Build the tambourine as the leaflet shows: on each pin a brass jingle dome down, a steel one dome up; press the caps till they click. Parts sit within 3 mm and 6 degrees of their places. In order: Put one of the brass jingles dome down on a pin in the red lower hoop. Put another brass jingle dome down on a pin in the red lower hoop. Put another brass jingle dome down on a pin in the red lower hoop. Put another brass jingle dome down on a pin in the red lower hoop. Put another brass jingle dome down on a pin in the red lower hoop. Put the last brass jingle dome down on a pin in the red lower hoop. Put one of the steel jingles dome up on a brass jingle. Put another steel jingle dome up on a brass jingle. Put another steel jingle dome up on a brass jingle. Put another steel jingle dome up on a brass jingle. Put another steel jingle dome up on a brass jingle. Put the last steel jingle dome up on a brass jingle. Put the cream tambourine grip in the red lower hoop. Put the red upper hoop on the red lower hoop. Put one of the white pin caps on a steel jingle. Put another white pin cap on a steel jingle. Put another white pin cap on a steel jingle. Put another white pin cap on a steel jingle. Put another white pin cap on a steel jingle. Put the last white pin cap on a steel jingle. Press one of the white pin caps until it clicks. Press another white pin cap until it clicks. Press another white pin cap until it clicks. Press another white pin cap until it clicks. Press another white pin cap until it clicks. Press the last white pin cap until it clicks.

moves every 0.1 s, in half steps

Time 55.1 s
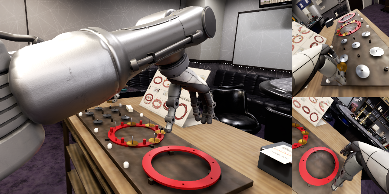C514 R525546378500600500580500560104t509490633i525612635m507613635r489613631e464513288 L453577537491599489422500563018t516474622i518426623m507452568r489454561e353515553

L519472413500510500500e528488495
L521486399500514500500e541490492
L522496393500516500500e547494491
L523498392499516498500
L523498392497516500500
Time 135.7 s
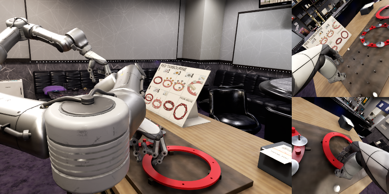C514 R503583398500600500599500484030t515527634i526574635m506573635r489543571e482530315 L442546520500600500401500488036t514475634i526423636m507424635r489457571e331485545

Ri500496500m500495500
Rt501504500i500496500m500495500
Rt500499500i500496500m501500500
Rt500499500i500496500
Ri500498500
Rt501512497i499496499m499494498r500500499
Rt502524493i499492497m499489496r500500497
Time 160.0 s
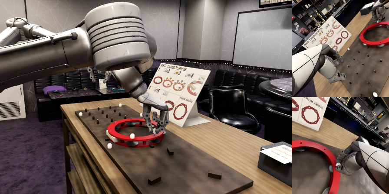C514 R510575437500600500599500512006t517539634i526562636m506560635r489546562e486498350 L441546520500600500401500488036t514475634i526423636m507424635r489457571e331485545

R499508498t499507498
R498506497t499507498
R498506497t499508498
R499506498t499508498
Rt499508498
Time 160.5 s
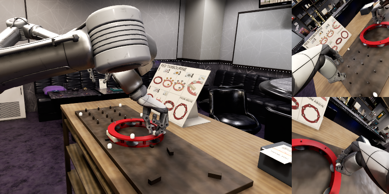C514 R510577436500600500599500512006t516538634i526561636m506560635r489546562e487499350 L441546520500600500401500488036t514475634i526423636m507424635r489457571e331485545

R499500498t498507498
Rt498508498m500498499
Rt498508497
Rt499506498i499497499
Rt500502500i500499500m500499500
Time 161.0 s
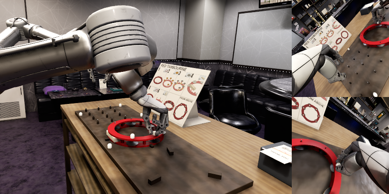C514 R510577436500600500599500512006t516538634i526561636m506560635r489546562e487499350 L441546520500600500401500488036t514475634i526423636m507424635r489457571e331485545

Rt500499500i500501500m500501500
hold
Rt500499500i500501500
Rt500499500i500501500m500501500
Rt500497500i500503500m500503500
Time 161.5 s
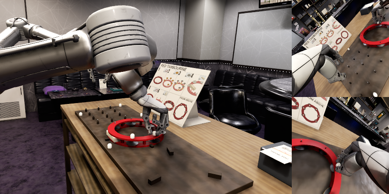C514 R510577436500600500599500512010t516536635i526563636m506561636r489546562e487499350 L441546520500600500401500488036t514475634i526423636m507424635r489457571e331485545

Rt499494500i499508500m500509500r500499503
R499496498t499492499i499510499m500511499r500499505
R499484498t499495500i499507499m500508500r500498507
R495472496i500503499r500499506
R481466491500504500500
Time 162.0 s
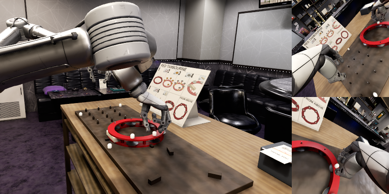C514 R509574436500600500599500511027t515529635i525572635m506572635r489544570e486498349 L442546520500600500401500488036t514475634i526423636m507424635r489457571e331485545

R461470486500510500500r500500502
R432480477500520500500r500500501
R409488469500528500500
R397494466500532500500e492478530
R394500465498534501500
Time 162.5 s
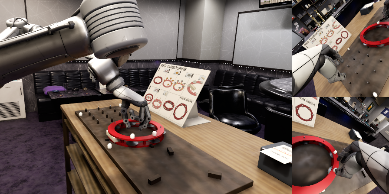C514 R489570430501600502599499490027t515529635i526572635m506572635r489544571e485492351 L441546520500600500401500488036t514475634i526423636m507424635r489457571e331486545

R395508467497534502500
R405516470497530502500 L499498498
R429528477498522501500
R457536484498516501500
R480532492
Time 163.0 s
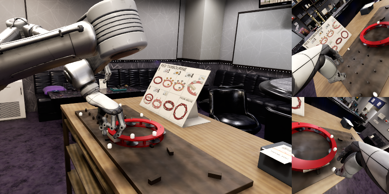C514 R471576424501600501595500469027t515529635i526572635m506572635r489544571e485493362 L441546520500600500401500488036t514475634i526423636m507424635r489457571e331486545

R494520495498504501500
R498508497
hold
hold
R499512498
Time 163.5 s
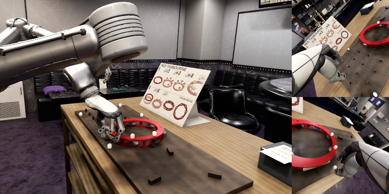C514 R470578424500600500595500469027t515529635i526572635m506572635r489544571e485495364 L441546520500600500401500488036t514475634i526423636m507424635r489457571e331486545

R499526498
R499532498
R498528497
R498520497
R498512497
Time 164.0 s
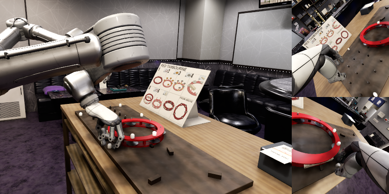C514 R470585424500600500595500469027t515529635i526572635m506572635r489544571e486500366 L441546520500600500401500488036t514475634i526423636m507424635r489457571e331486545

hold
hold
hold
R502498499t501505500i500497500m500496500
Rt501506500i500496500m500495500
Rt500502499i500496500m500495500
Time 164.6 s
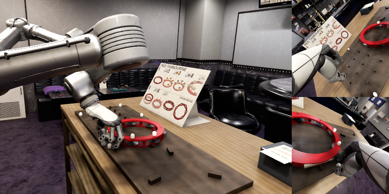C514 R470585424500600500595500469023t515529635i526569635m506568635r489544571e486500366 L441546520500600500401500488036t514475634i526423636m507424635r489457571e331486545

Ri500496500m500495500
Rt500501499i500496500m500495500
Ri500496500m500495500
Ri500495500m500495500
Ri500495500m500495500
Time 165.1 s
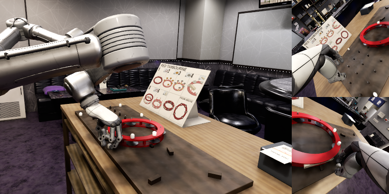C514 R470585424500600500595500469018t515528635i526563635m506562636r489544571e486500366 L441546520500600500401500488036t514475634i526423636m507424635r489457571e331486545

Ri500495500m500495500
Ri500495500m500494500
R500500497i500495500
Rt500503500i500498500m500499500
Rt501508499i499498499m500498499r500500499
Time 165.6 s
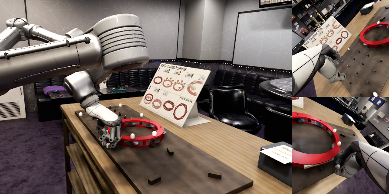C514 R471585424500600500595500469010t515530635i526557635m506556636r489544571e486500366 L441546520500600500401500488036t514475634i526423636m507424635r489457571e331486545

Rt501511498i499497499m500496498r500500497
Rt501510498
Rt501508498i499495498m500496498r500500497
Rt500508498i499495498r500500497
Rt500508498r500500497
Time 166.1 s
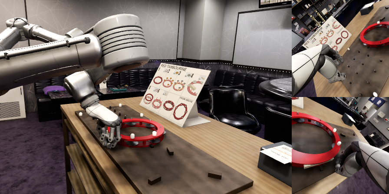C514 R471585424500600500595500469006t516533634i526556635m507554635r489544566e486500366 L441546520500600500401500488036t514475634i526423636m507424635r489457571e331486545

Rt500508499r500500497
Rt500508499r500501497
Rt500508498
hold
Rt500508498r500501499
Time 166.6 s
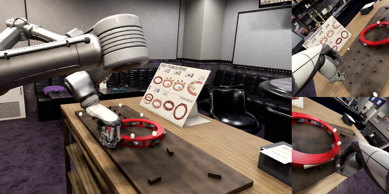C514 R471585424500600500595500469006t516533634i526557635m507554635r489545563e486500366 L441546520500600500401500488036t514475634i526423636m507424635r489457571e331486545

R498494497
R496484495t500508498
R495470494
R495454494t500508498
R504446499t500508498
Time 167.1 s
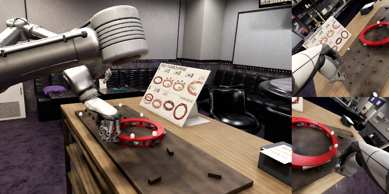C514 R470578424500600500595500469006t516533635i526557635m507554635r489545562e486497364 L441546520500600500401500488036t514475634i526423636m507424635r489457571e331486545

R517450510t500508498
R536460523t500508498
R558472537t500508498
R577482548t500508498
R588492557t500508498i499496499e500504520
